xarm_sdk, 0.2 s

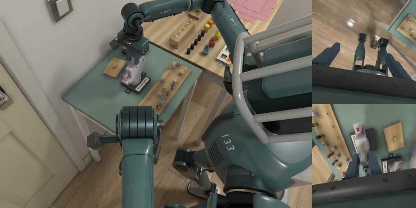R 472 -297 162, 1 0 -100, 95 -31 1, 23. L 316 156 311, 0 0 -100, 0 -100 0, 110. Base. Camera 259 336 877, 9 -53 -84, -97 -25 5
right.set_servo_cartesian([471.6, -296.8, 162.5, 179.4, 0.1, 71.8])
right.set_gripper_position(177)
left.set_servo_cartesian([316.4, 155.6, 310.5, 179.9, 0.0, 0.0])
left.set_gripper_position(850)
base.move(0.0, 0.0, 0.0)

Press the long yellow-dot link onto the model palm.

right.set_servo_cartesian([471.6, -296.8, 168.6, 179.5, 0.2, 71.8])
left.set_servo_cartesian([316.4, 155.7, 310.3, 179.9, 0.0, 0.0])
base.move(-0.1, -0.1, 0.0)
